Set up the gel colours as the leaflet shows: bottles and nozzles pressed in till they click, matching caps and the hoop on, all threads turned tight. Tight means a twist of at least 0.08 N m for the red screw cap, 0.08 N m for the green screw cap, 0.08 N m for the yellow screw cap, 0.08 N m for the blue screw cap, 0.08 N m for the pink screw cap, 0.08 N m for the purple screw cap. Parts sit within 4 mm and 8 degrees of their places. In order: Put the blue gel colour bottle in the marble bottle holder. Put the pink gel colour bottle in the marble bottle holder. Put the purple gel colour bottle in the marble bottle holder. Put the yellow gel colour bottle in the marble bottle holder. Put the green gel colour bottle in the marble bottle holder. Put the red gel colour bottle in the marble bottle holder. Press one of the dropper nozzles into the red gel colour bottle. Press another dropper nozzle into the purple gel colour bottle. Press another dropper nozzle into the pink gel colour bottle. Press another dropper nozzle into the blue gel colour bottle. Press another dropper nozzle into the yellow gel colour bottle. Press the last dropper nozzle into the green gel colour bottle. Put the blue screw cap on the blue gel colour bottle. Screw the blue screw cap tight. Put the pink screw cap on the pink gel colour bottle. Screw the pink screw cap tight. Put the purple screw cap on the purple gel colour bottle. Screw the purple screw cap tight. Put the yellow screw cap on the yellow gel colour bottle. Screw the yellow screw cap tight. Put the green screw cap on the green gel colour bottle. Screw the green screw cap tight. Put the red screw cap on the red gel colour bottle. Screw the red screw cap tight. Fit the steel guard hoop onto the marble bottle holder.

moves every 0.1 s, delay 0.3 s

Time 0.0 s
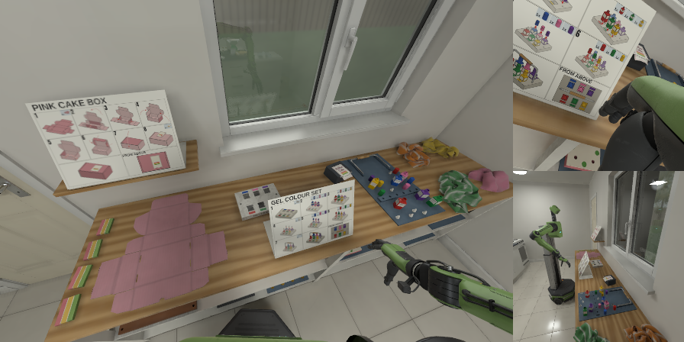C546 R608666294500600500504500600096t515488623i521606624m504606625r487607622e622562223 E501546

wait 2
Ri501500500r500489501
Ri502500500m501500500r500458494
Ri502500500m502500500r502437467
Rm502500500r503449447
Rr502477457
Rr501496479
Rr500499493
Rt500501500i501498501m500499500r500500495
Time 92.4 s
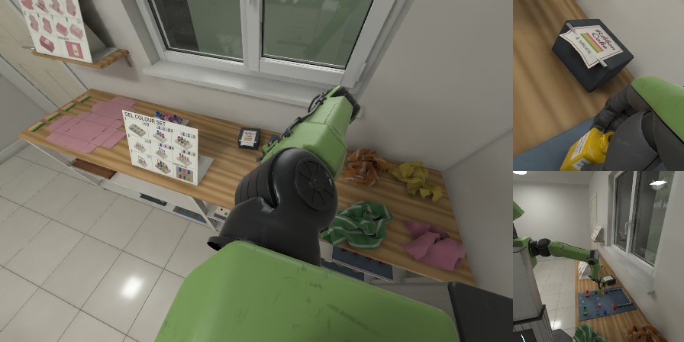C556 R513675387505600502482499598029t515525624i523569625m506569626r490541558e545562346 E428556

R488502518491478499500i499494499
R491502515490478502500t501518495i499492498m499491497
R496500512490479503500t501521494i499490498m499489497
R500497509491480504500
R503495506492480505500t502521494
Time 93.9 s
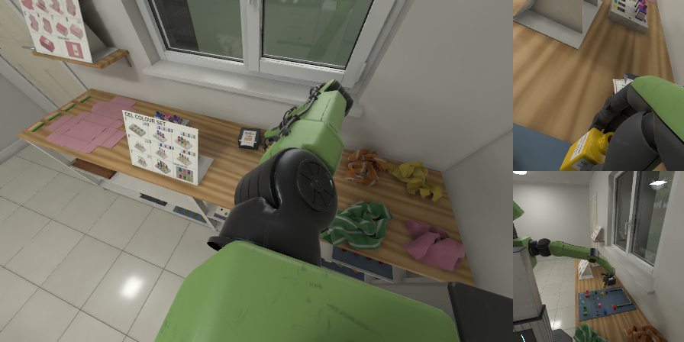C556 R519663395499598482410507542029t515525624i524569625m506569625r490543556e545564345 E428556

hold
hold
B503500500
B509500500
B515500500
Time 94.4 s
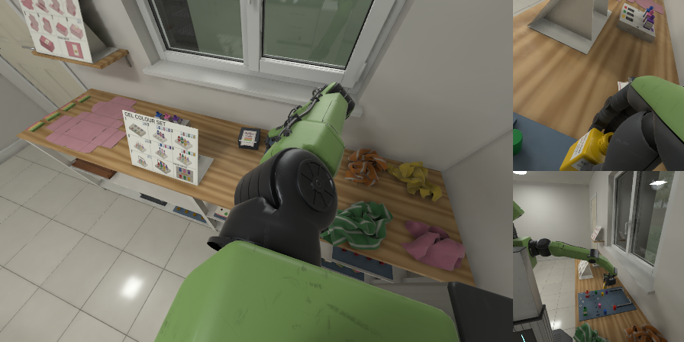C556 R521662395498598481408506539029t515525624i524569625m506569625r490543556e546564345 E428556

B522500500
B528500500
B535500499
B540500499
B546500499
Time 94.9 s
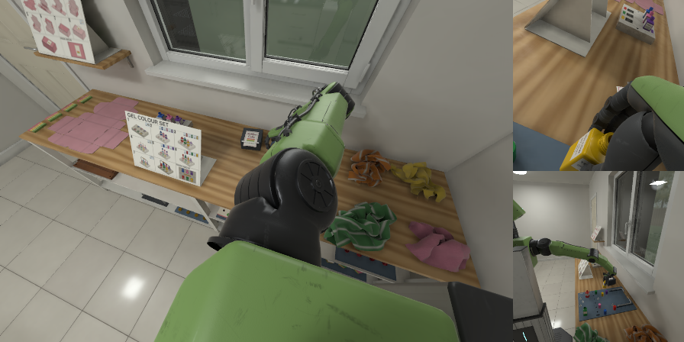C556 R521662395498598481408506539029t515525624i524569625m506569625r490543556e544564346 E428556

B551500499
B556500499
B560500499
B564500499
B567500499
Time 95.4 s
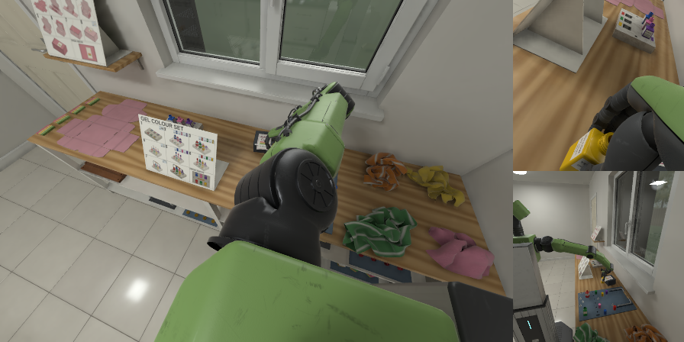C556 R521662395498598481408506539029t515525624i524569625m506569625r490543556e543564346 E428556

B570500499
B573500499
B575500498
B577500498
B577500499
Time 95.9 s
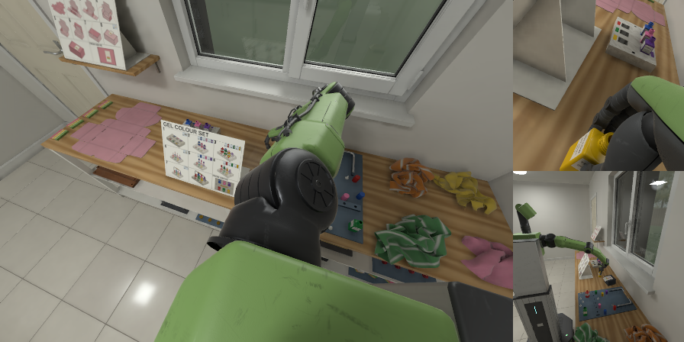C556 R521662395498598481408506539029t515525624i524569625m506569625r490543556e542564346 E428556

B577500499
B577500499
B577500498
B575500499
B573500499
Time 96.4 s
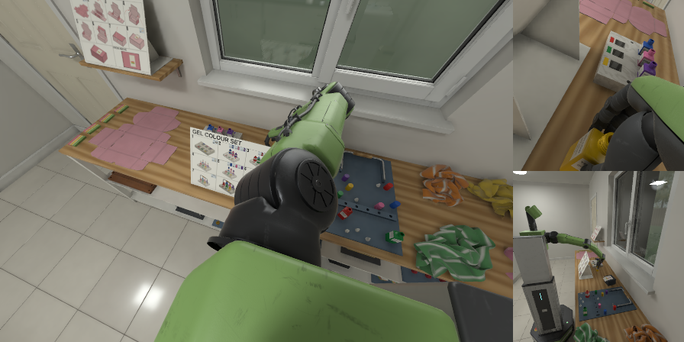C556 R521662395498598481408506539029t515525624i524569625m506569625r490543556e542564346 E428556

B570500499
B567500498
B563500499
B560500499
B555500499
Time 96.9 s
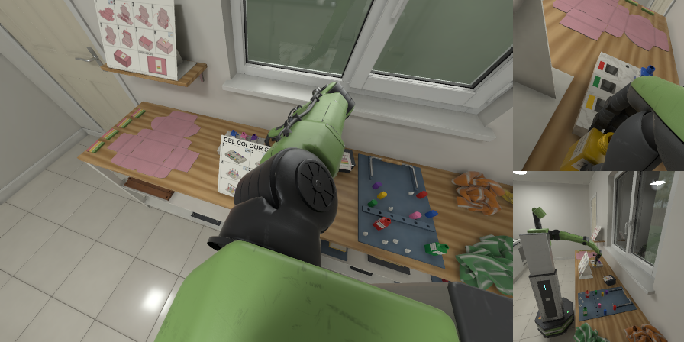C556 R521662395498598481408506539029t515525624i524569625m506569625r490543556e543564346 E428556

B551500499
B545500499
B540500499
B534500499
B527500500
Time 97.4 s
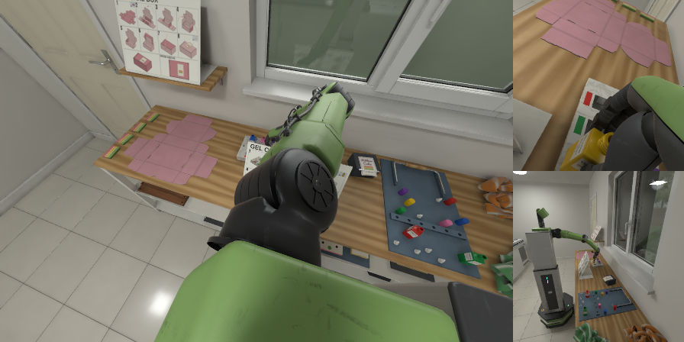C556 R521662395498598481408506539029t515525624i524569625m506569625r490543556e544564345 E428556

B521500500
B515500500
B508500500
hold
hold
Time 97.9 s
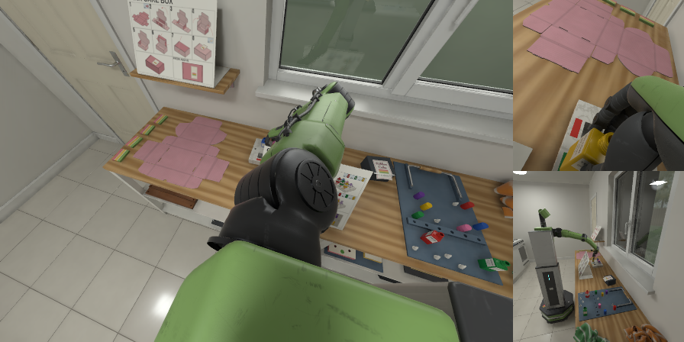C556 R521662395498598481408506539029t515525624i524569625m506569625r490543556e546564345 E428556

hold
R500503500e500504500
R499510500e500510500
R499514500e500514500
R500511500e500511500
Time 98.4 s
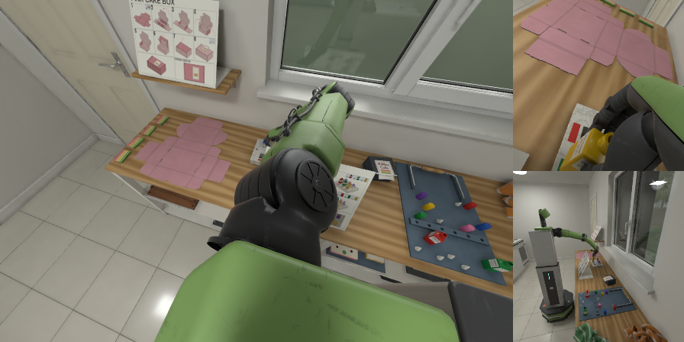C556 R521662395498598481408506539029t515525624i524569625m506569625r490543556e545565345 E428556

hold
hold
hold
hold
R501500500
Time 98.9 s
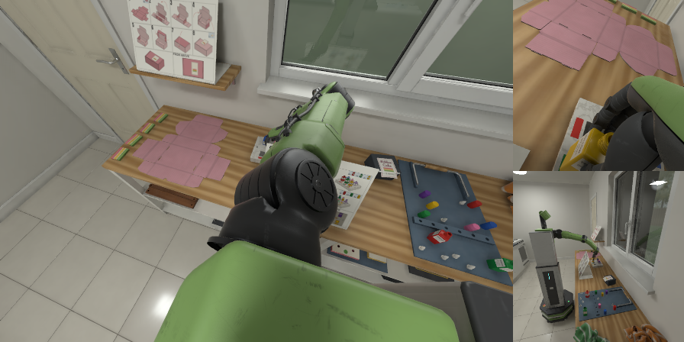C556 R521662395498598481408506539029t515525624i524569625m506569625r490543556e546564345 E428556

R506499500501499500500
R516497499503496501500
R527496498504492503500
R536496496505490503500
R535498496506491502500
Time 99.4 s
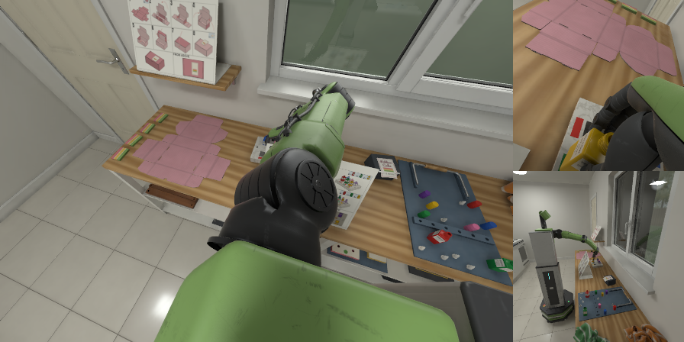C556 R523662395498598482408506538029t515525624i524569625m506569625r490543556e547565344 E428556

R526502496506494501500
R514506496506497500500
R506508497504499499500
R501508498503501499500
R500505500
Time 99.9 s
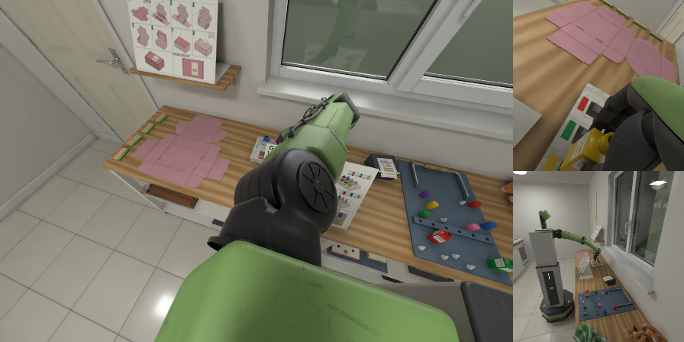C556 R538661393497600491403499525029t515525624i524569625m506569625r490543556e551570340 E428556

hold
hold
hold
hold
hold
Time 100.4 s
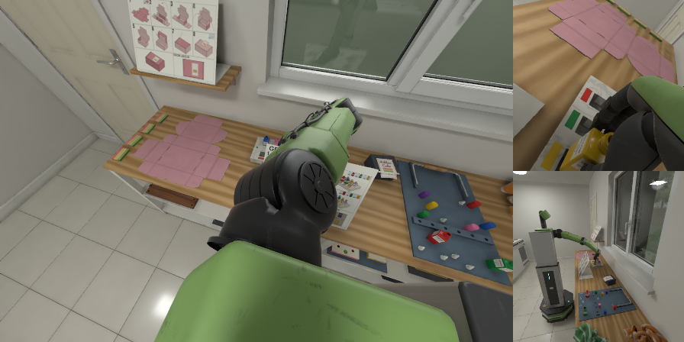C556 R539665393498600495403499526029t515525624i524569625m506569625r490543556e552571339 E428556

Ri498491498
R499500500
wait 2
R500499500
R500500500500499500500
R500503499501498500500
R499505498502498500500
R499506498503500500500
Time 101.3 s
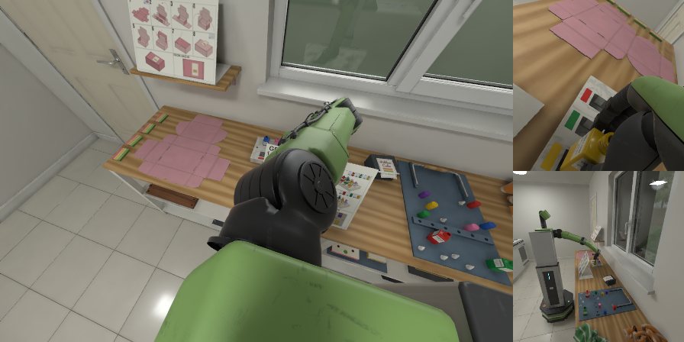C556 R538665393498600495403499526029t515525624i523569625m506569625r490543556e552571339 E428556

R499507498503501499500t503529490i499486496m500487495r500500501
R500509498t505542481i498478493m500480492
R500510498503500499500t505543479i498477492m499478491
R500511498504500499500t505544479i498476491r500500499
R499511498504501499500t505543479m498477490
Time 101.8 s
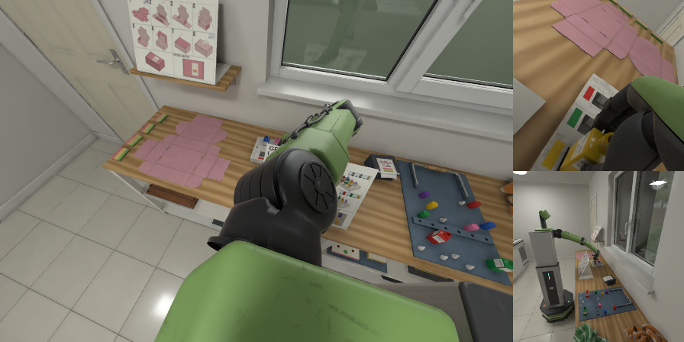C556 R538668392498600499403499525028t516525624i523569625m506569625r490543556e553573338 E428556

R500511497504501499500
R500511497504501500500
R499511497503501500500
R500511496502501500500
R500512495501501500500i497478493
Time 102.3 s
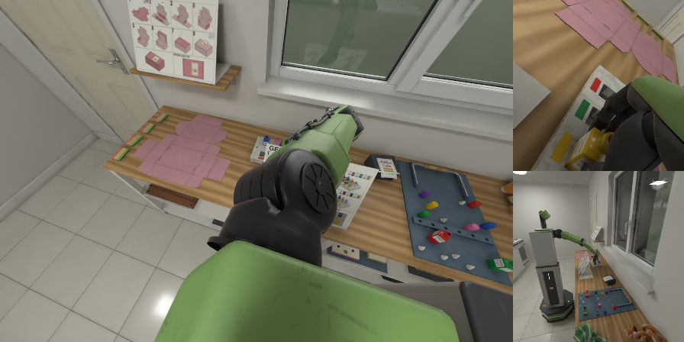C556 R538673392500600505403499526027t516526624i524568625m505568625r490543556e554575336 E428556

R499512495
hold
R500510496t504526492i499488497m501487496
R500505498498499501500t501503500i500499500m500499500
R500501499497499501500t501500500i501500500m500500501
